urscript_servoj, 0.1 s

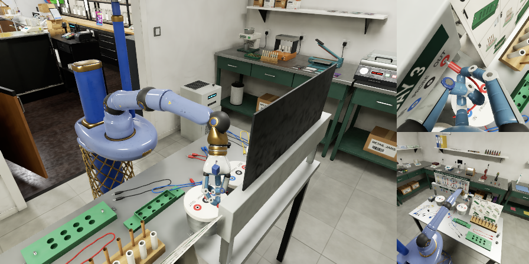R joints 7 62 21 33 -46 69 -173, 783 -108 206, 34 -40 -85, -94 -13 -31, 12, tips 0 28 100, 7 0 142, -7 0 142. Torso joints 580. Base. Camera 1102 -564 794, -57 64 -51, 75 67 2
servoj([0.1177, 1.0867, 0.3717, 0.5834, -0.8030, 1.2037, -3.0166])
rq_move(234)
set_thumb([0.000, 0.028, 0.100])
set_index([0.007, 0.000, 0.142])
set_middle([-0.007, 0.000, 0.142])
set_torso([0.580])
set_base([0.000, 0.000, 0.0000])

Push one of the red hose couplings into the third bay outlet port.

servoj([0.1403, 1.1229, 0.4972, 0.5339, -0.9211, 1.2434, -3.0136])
rq_move(230)
set_thumb([0.000, 0.027, 0.100])
set_index([-0.009, -0.001, 0.132])
set_middle([0.008, -0.002, 0.133])
set_torso([0.579])
